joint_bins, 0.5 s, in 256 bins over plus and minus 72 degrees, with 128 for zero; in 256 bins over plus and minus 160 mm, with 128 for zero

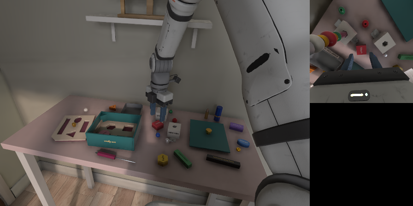R joints -21 43 102 1 35 65, 568 193 65, 0 1 -100, -71 -70 -1, 49. Torso joints 510. Base. Camera -28 170 468, 86 5 -50, 8 -100 4

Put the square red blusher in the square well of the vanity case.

128 131 128 128 125 129 113 128 128 128 128
